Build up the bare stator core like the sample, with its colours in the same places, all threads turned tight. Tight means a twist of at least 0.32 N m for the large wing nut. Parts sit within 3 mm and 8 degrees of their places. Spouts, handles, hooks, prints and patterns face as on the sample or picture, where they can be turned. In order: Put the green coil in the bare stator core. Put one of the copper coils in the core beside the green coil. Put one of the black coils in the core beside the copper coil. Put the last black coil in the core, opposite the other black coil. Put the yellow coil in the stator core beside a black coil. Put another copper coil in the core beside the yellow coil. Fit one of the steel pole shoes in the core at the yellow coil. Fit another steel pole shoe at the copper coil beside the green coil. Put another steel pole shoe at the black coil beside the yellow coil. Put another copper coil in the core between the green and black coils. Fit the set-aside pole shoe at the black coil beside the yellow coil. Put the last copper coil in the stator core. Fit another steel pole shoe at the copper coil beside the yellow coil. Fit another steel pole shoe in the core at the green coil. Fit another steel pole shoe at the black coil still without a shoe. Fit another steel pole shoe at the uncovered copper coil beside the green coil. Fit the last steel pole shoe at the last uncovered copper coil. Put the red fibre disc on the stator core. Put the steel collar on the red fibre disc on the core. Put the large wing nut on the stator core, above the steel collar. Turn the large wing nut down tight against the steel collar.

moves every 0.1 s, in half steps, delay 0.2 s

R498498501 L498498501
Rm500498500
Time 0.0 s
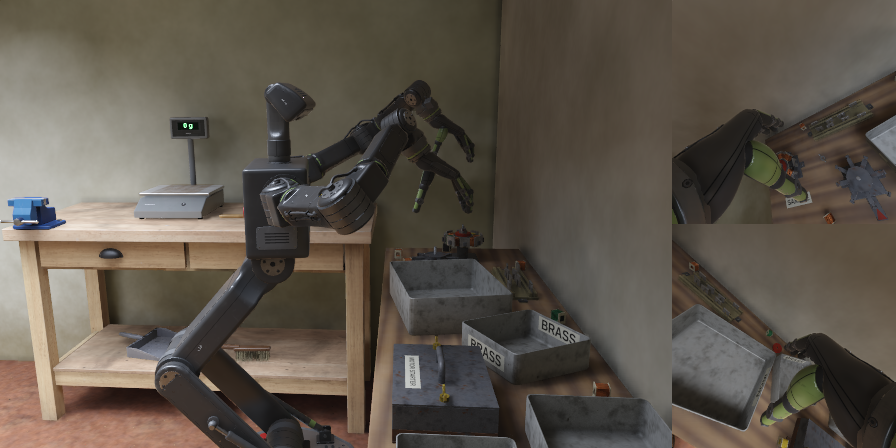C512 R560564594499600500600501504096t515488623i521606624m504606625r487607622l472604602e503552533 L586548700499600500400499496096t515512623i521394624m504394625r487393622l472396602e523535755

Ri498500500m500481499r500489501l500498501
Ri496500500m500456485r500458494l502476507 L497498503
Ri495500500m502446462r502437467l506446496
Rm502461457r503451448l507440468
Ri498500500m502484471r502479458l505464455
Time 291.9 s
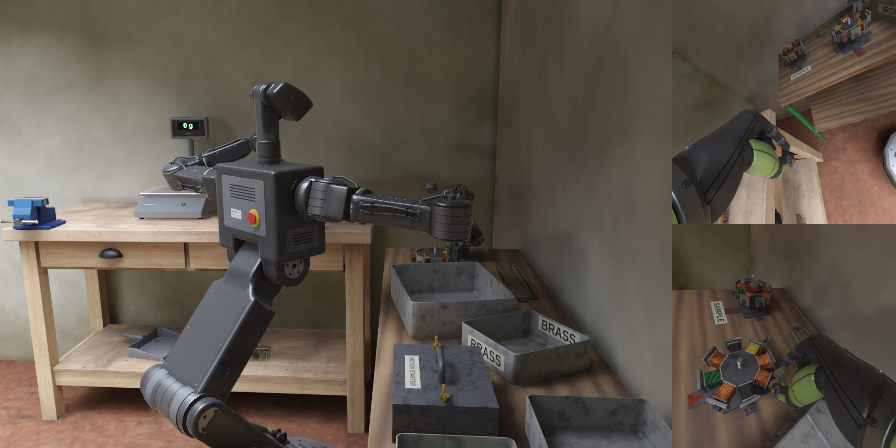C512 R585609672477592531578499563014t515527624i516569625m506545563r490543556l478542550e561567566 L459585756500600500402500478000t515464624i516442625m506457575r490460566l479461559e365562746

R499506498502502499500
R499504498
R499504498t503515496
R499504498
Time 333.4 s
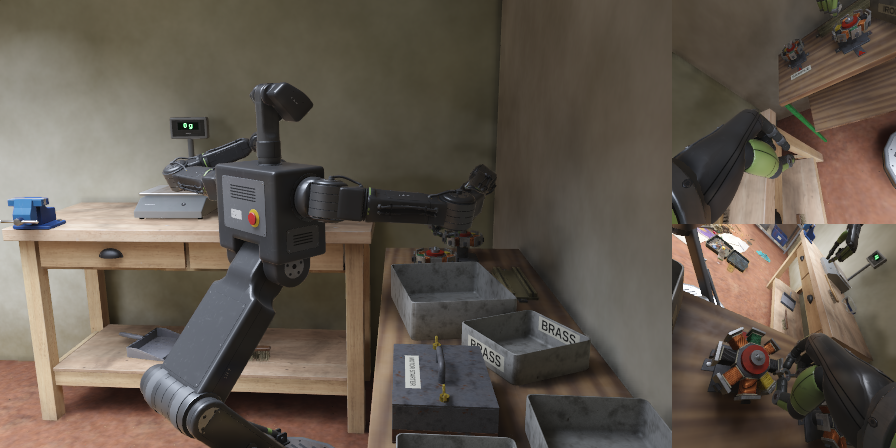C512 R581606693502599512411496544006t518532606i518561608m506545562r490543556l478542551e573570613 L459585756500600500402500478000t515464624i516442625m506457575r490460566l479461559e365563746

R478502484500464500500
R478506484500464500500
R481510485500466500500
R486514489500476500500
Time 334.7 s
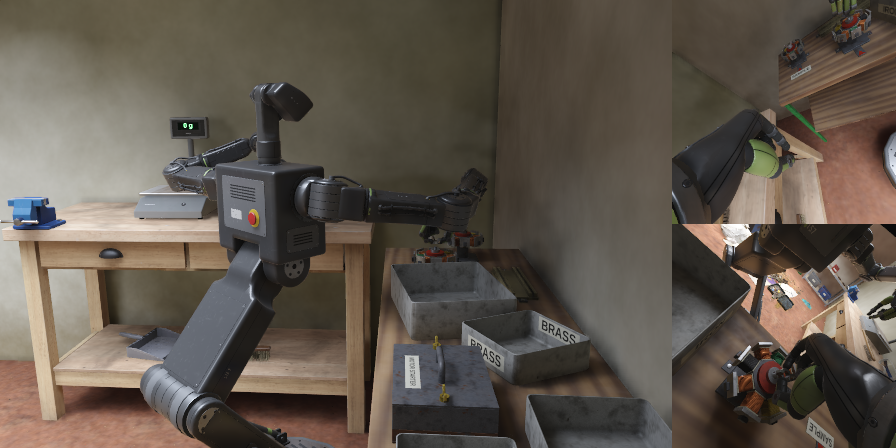C512 R573610688496599512400496497006t518532606i518561608m506545562r490543556l478542551e572573619 L459585756500600500402500478000t515464624i516442625m506457575r490460566l479461559e365563746

R499512496
R499508498502500501500
R499502498
hold
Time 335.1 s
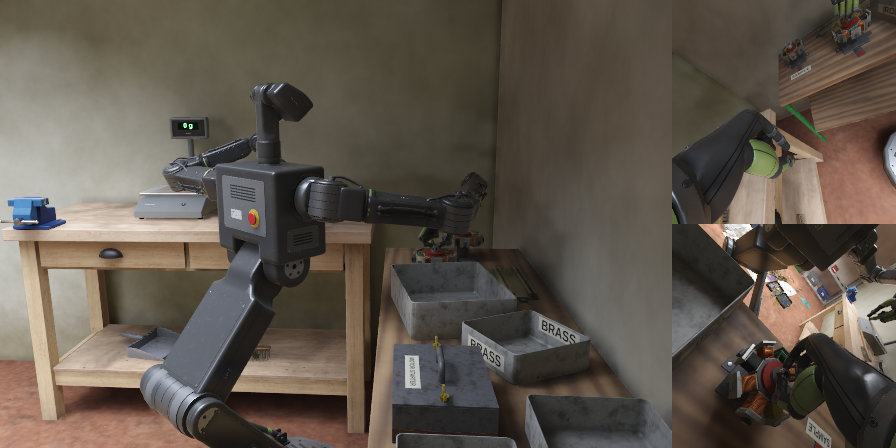C512 R572613687496599517400496497006t518532606i518561608m506545562r490543556l478542551e572574616 L459585756500600500402500478000t515464624i516442625m506457575r490460566l479461559e365563746

hold
R499502498500524500500
R498502499500550500500
R498504499500570500500
R498504501500582500500e497500420
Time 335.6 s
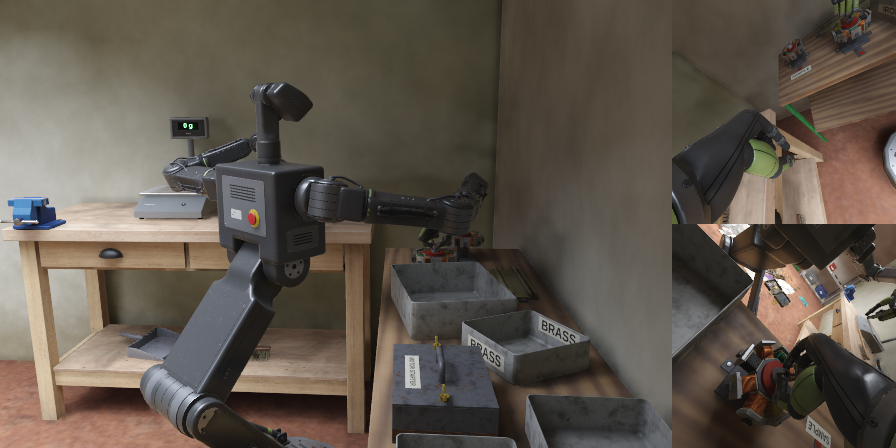C512 R572613687497598517400496504006t518532606i518561608m506545562r490543556l478542551e573574614 L459585756500600500402500478000t515464624i516442625m506457575r490460566l479461559e365563747

R498504501500588500500
R500504500501590502500
R500504500501590502500
R500504500501588502500
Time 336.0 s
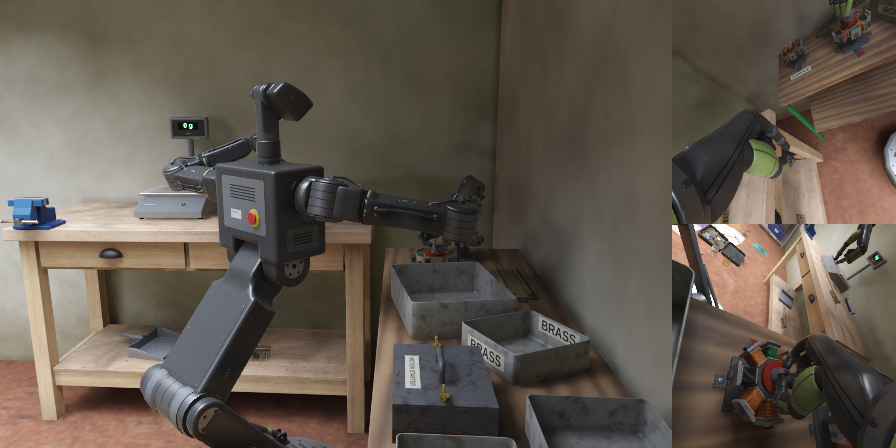C512 R573612687506599516418495558006t517532606i518561608m506545562r490543556l478542551e572574598 L459585756500600500402500478000t515464624i516442625m506457575r490460566l479461559e365562746

R501504502500586500500e492482459
R502504501500584500500
R502504501502574499500
R502504501502562499500
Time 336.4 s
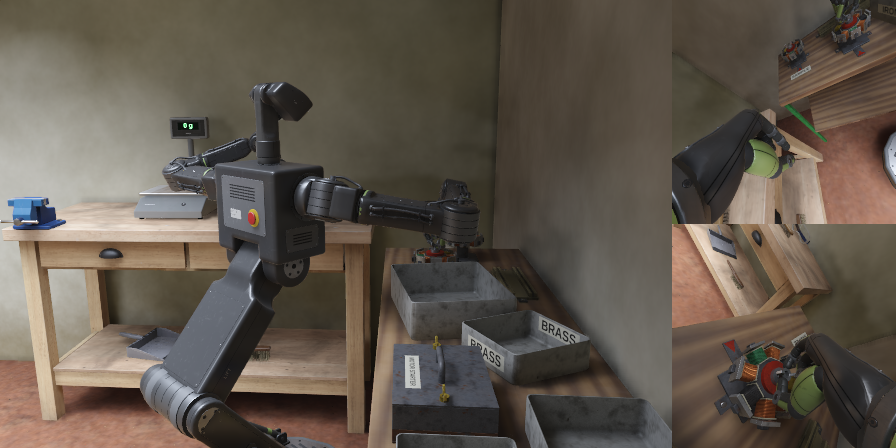C512 R573612687513599510470494595006t517532606i518561608m506545562r490543556l478542551e570572586 L459585756500600500402500478000t515464624i516442625m506457575r490460566l479461559e365562746

R504502501501540502500
R504502501501516502500
R504502501500504500500
hold
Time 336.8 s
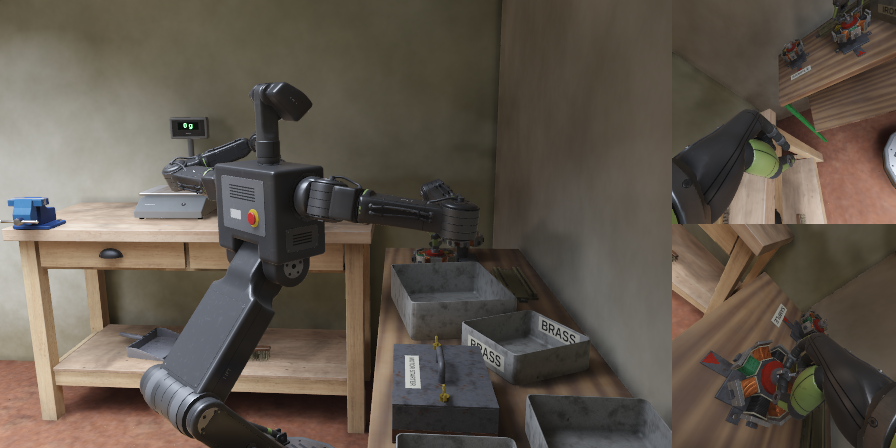C512 R573612687514599504513494599006t517532606i518561608m506545562r490543556l478542551e569571585 L459585756500600500402500478000t515464624i516442625m506457575r490460566l479461559e365562746

R502502499t500504498i501494497
R499502496t500502499i500497499
R495500491t500499500i500501500
R494500487499502504500t500496501i500503500
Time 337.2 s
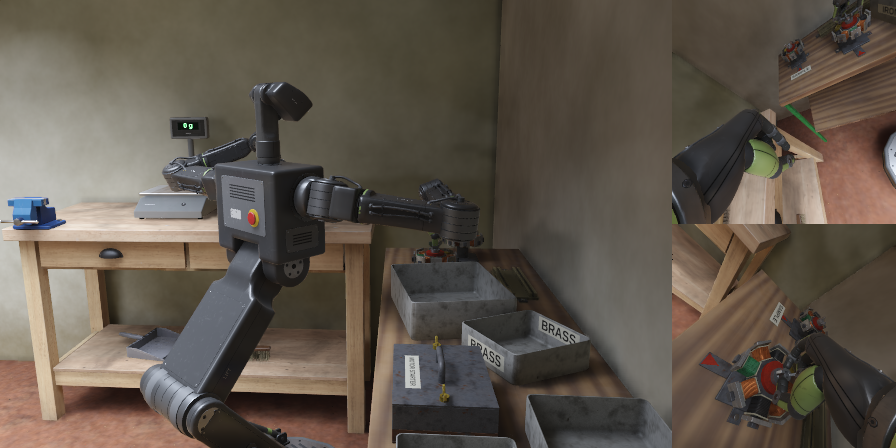C512 R573612687515599504514494599006t517532606i518561608m506545562r490543556l478542551e569571585 L459585756500600500402500478000t515464624i516442625m506457575r490460566l479461559e365562746

R494498487498500509500t500499500i500499499
R495492485499500511500t500498500i500500499
R497486482499500511500t500496500i500502499m500500501
R496480478497500511500t498484503i498513500m500499505r500499502l500498504
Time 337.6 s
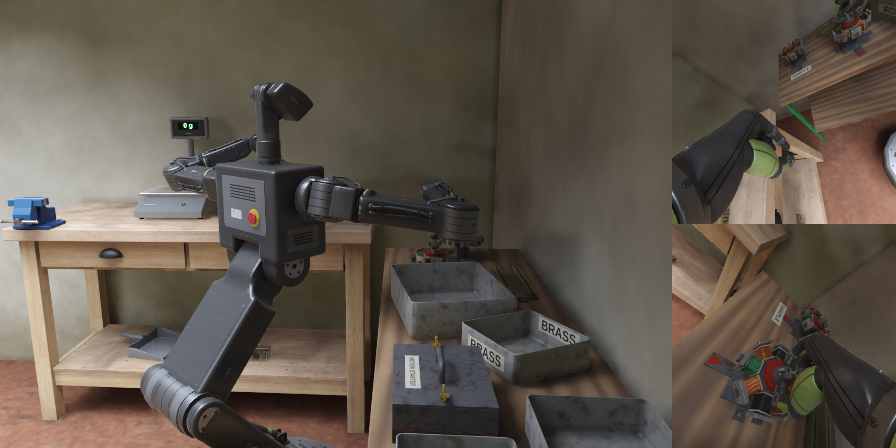C512 R572612685511599504515495599011t517530606i517567609m506545562r490543556l478542551e569571584 L459585756500600500402500478000t515464624i516442625m506457575r490460566l479461559e365562746

R498476478497500511500t499491505i499512507m500498507r500498506l500499504
R499484482498500509500t498490503i498512503m500498507r500499504l501497504
R501494489500500506500t499491509i499511512m500500506r500497504l501498503
R507498494501496504500t499487513i500508511m500501504r500498504l501499503
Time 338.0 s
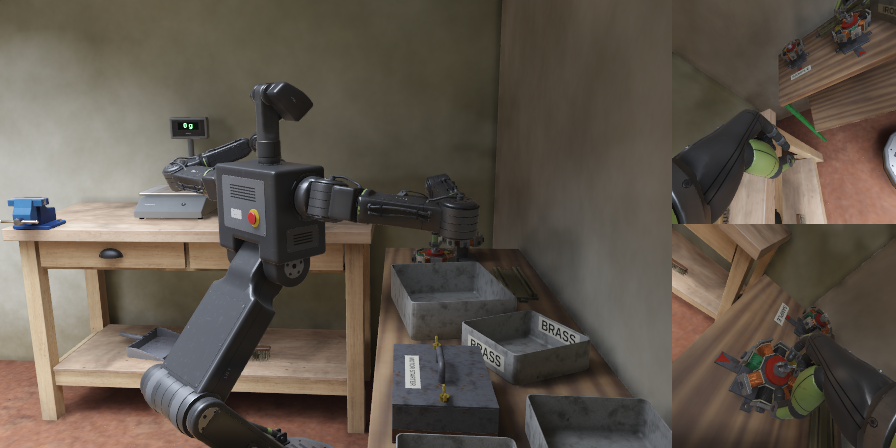C512 R571609681503600502515497599029t516518610i515581614m506543568r490541560l478540555e568569581 L459585756500600500402500478000t515464624i516442625m506457575r490460566l479461559e365562746

R515498495501492502500t501490511i501503508m500501503
R522498489500490500500t501495505
R522500483500490500500t502499502r500501501l500500501
R518500476500490500500r500501501
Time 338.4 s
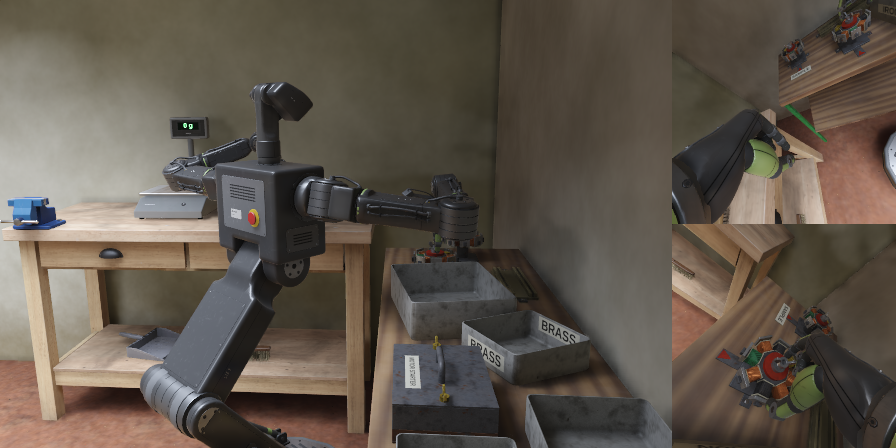C512 R573608680500600502513498599048t515505623i515591625m506544573r490539564l479538558e568569580 L459585756500600500402500478000t515464624i516442625m506457575r490460566l479461559e365562746

R512498471500490500500t500499500r500501501
R505498469500490500500t498499500
R497500470500490500500i499495501r500500501
R488500474500490500500t499500500i499493501
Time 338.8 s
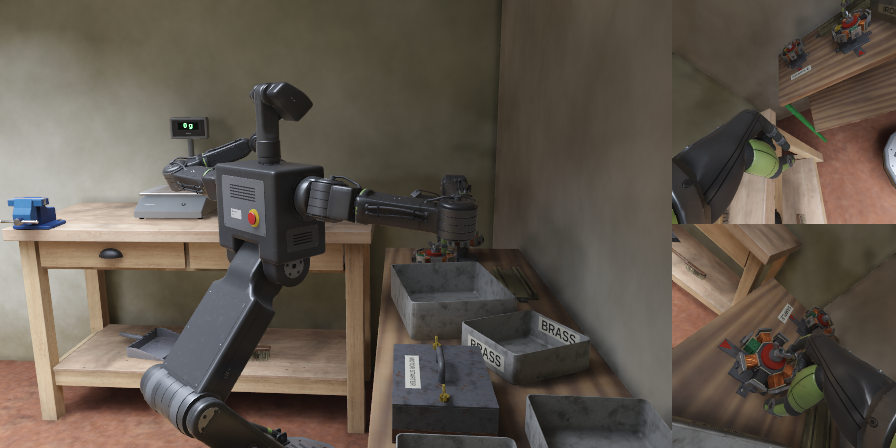C512 R577608676500600503504497600051t516503625i516595625m506544574r490540565l478538559e566569576 L459585756500600500402500478000t515464624i516442625m506457575r490460566l479461559e365562746

R479500479498490501500i500491502
R474500489498490501500i501490502
R468500499498488501500i503491501
R471502509498488501500i503493501
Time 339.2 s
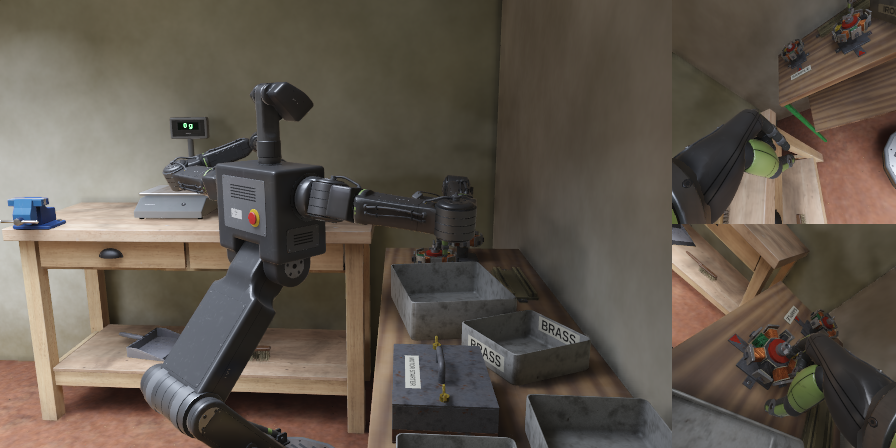C512 R575608671501600503497497600050t515503625i512593625m506544574r490540566l478538559e564568572 L460585756500600500402500478000t515464624i516442625m506457575r490460566l479461559e365562746

R476502518500488500500i503497500e509496516
R487500525500488500500i503501500e512500526
R496498528500488500500i502504500e514504531
R507500529500490500500i501506500
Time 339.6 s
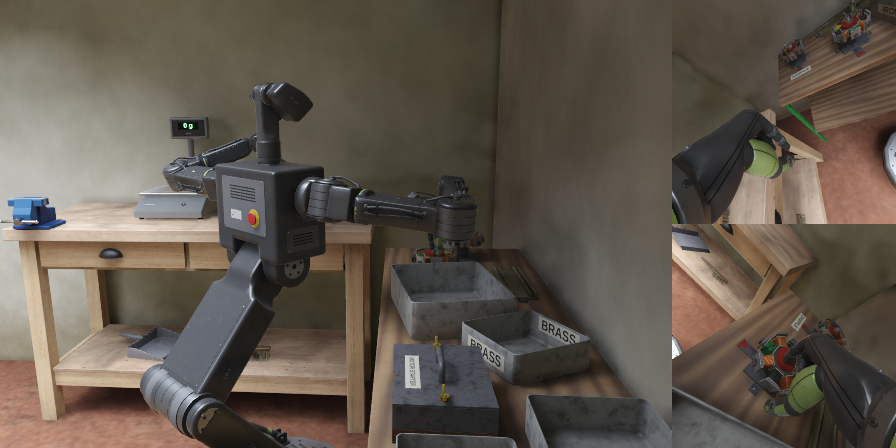C512 R570609674501600503489497599045t515503625i515583626m506544574r490540566l478538559e565568574 L460585756500600500402500478000t515464624i516442625m506457575r490460566l479461559e365563747

R514500527500490500500i501508499
R523500520500490500500i500508499
R529500514500490500500i499508499
R532498503500490500500i498507499
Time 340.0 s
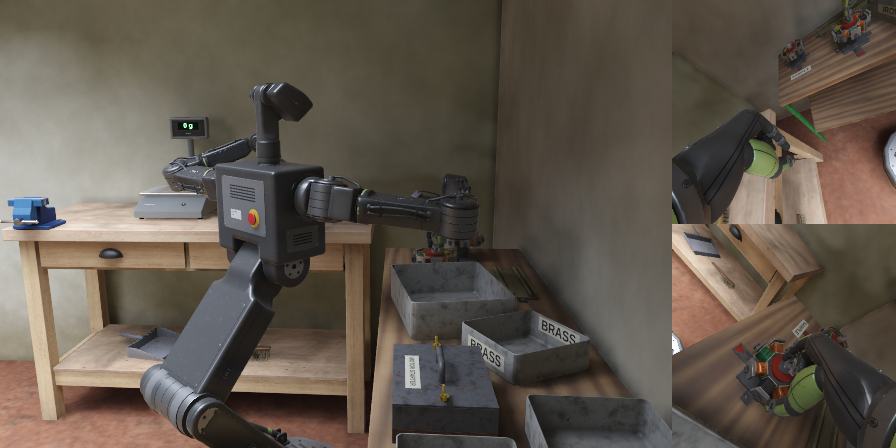C512 R572609679500600503481497598046t515503625i517586626m506544574r490540566l478538559e568569580 L459585756500600500402500478000t515464624i516442625m506457575r490460566l479461559e365563747

R534498494500490500500
R529498487500492500500
R525498480500492500500i497501500
R517500472500492500500i497498500
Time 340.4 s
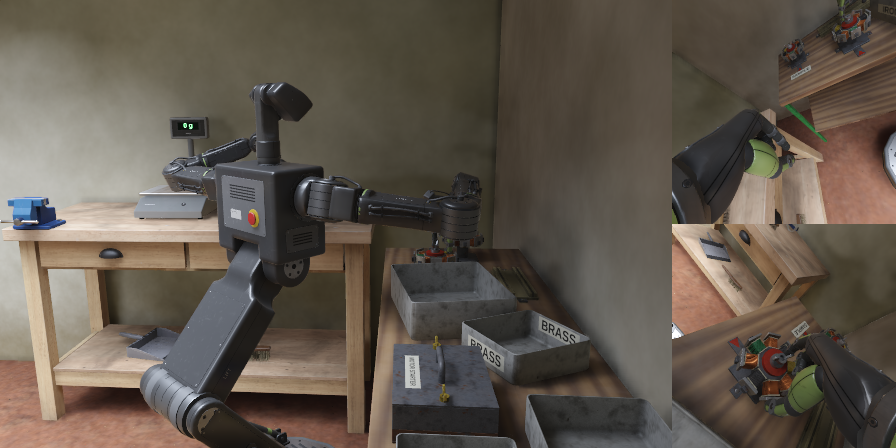C512 R577609680500600503473498596050t515503625i518593625m506544574r490540566l478538559e569570584 L459585756500600500402500478000t515464624i516442625m506457575r490460566l479461559e365563746

R508500470499492498500i496495500
R498498471499492498500i497492501
R489498472500490500500i500490502
R480500477498490501500i502489502
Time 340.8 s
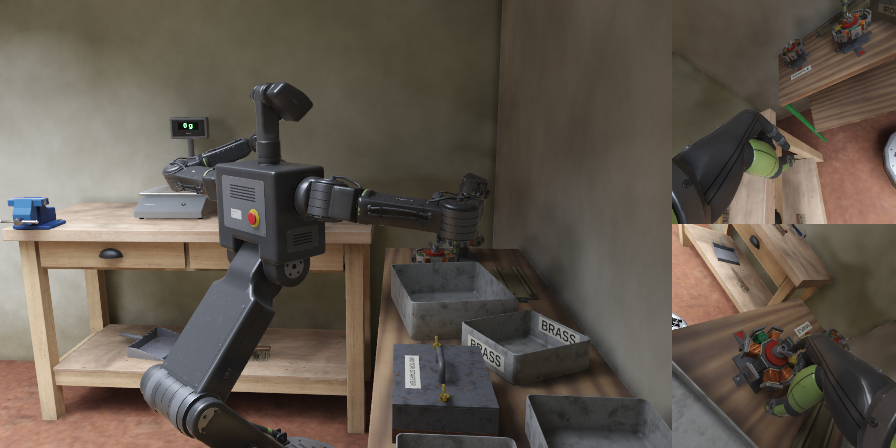C512 R580609676500600503466498594053t515503625i513599624m506544574r490540566l478538559e568570582 L459585756500600500402500478000t515464624i516442625m506457575r490460566l479461559e365563746

R471500486498488501500i503489502
R466502498498486501500i504492501
R471500509498488501500i504497501
R479502519498488501500i503501500
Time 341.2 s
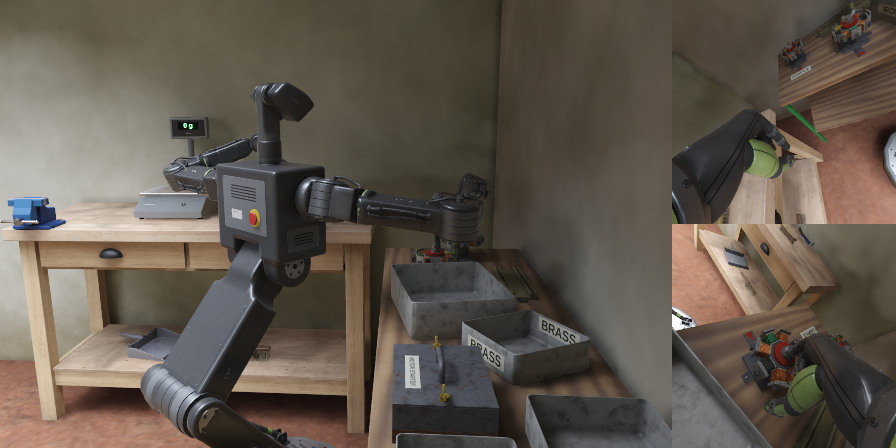C512 R578609672501600503461498592048t515503625i512589625m506544574r490540566l478538559e567570579 L460585756500600500402500478000t515464624i516442625m506457575r490460566l479461559e365563746

R487502527500488500500i502504500
R497500530500490500500i501506499
R505498530500490500500i501507499
R514498527500490500500i500508499
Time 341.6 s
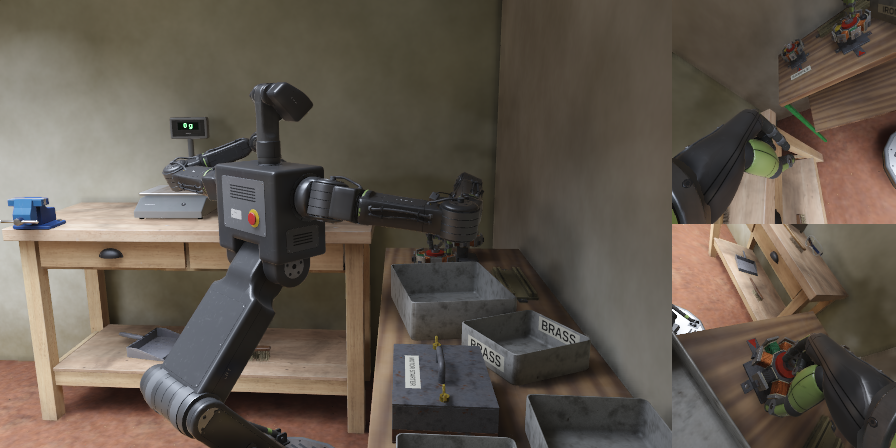C512 R574609676500600503453498588045t515503625i516583626m506544574r490540566l478538559e569571583 L459585756500600500402500478000t515464624i516442625m506457575r490460566l479461559e365563747

R521498523500490500500i499507499
R517498514
R508498506499498498500i498506500
Ri497504500
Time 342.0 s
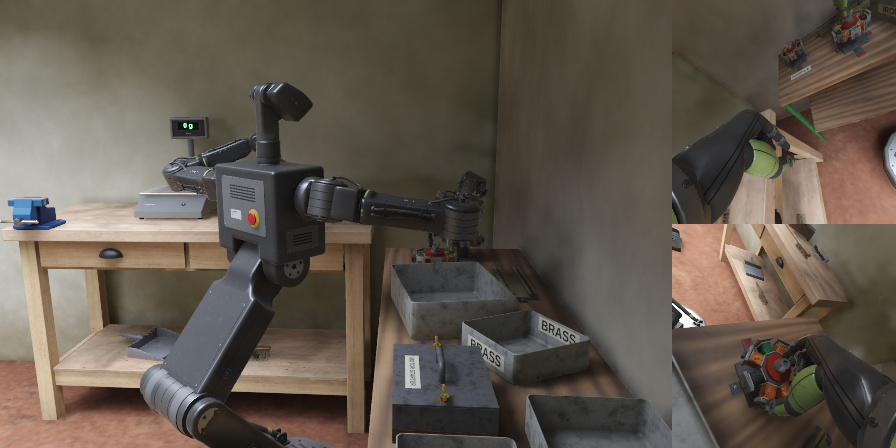C512 R577609682499600503446497584048t515503625i517589625m506544574r490540566l478538559e571572591 L459585756500600500402500478000t515464624i516442625m506457575r490460566l479461559e365563747

Ri497502500
R502498499
R513498500500498500500i498499500
R525498501500494500500i498498500
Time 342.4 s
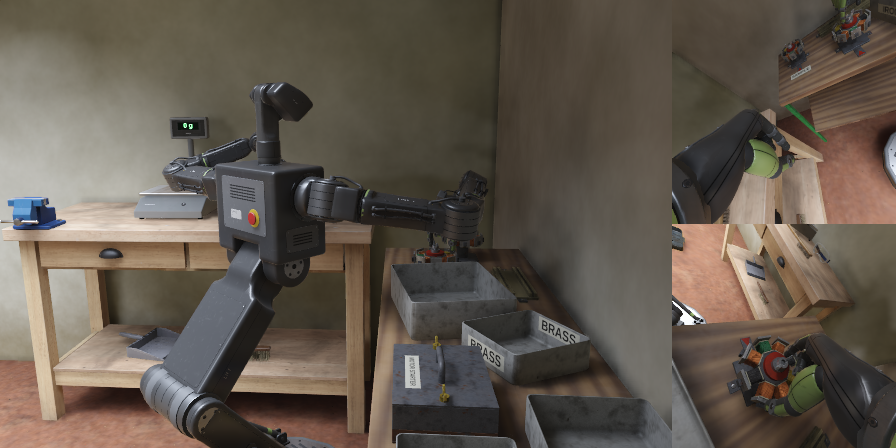C512 R577609682500600502445498584050t515503625i516594625m506544574r490540566l478538559e571572592 L459585756500600500402500478000t515464624i516442625m506457575r490460566l479461559e365563747

R530498495500492500500e504492513
R528498488500490500500i498497500
R521498479500490500500i498496500
R515498475500492500500i499495500
